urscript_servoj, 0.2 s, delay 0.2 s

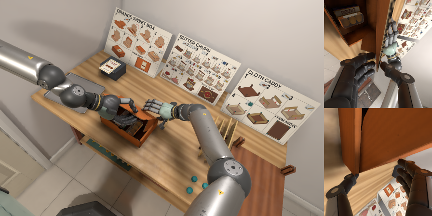R joints 82 18 -108 57 -31 35 42, 682 18 99, 4 72 -69, -23 68 69, 91, tips 0 -56 145, 23 54 147, 0 53 147, -23 54 147. L joints 99 54 -116 131 -17 -28 -51, 535 46 235, 57 -59 -57, 70 -2 72, 10, tips 0 14 144, 23 -16 146, 0 -14 146, -23 -14 146. Torso joints 766. Base. Camera 193 -161 828, 59 17 -79, 49 -85 19
servoj([1.4324, 0.3190, -1.8914, 0.9870, -0.5359, 0.6178, 0.7261]) # right
rq_move(70) # right
set_thumb([0.000, -0.056, 0.145]) # right
set_index([0.023, 0.054, 0.147]) # right
set_middle([0.000, 0.053, 0.147]) # right
set_ring([-0.023, 0.054, 0.147]) # right
servoj([1.7294, 0.9374, -2.0285, 2.2865, -0.2973, -0.4968, -0.8865]) # left
rq_move(234) # left
set_thumb([0.000, 0.014, 0.144]) # left
set_index([0.023, -0.016, 0.146]) # left
set_middle([0.000, -0.014, 0.146]) # left
set_ring([-0.023, -0.014, 0.146]) # left
set_torso([0.766])
set_base([0.000, 0.000, 0.0000])

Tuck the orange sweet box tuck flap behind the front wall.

servoj([1.4324, 0.3185, -1.8916, 0.9862, -0.5360, 0.6183, 0.7260]) # right
rq_move(68) # right
set_middle([0.000, 0.054, 0.147]) # right
servoj([1.7298, 0.9364, -2.0279, 2.2852, -0.2983, -0.4961, -0.8854]) # left
rq_move(255) # left
set_thumb([0.000, 0.009, 0.145]) # left
set_index([0.023, -0.010, 0.146]) # left
set_middle([0.000, -0.006, 0.147]) # left
set_ring([-0.023, -0.007, 0.147]) # left
set_base([0.000, 0.000, -0.0002])
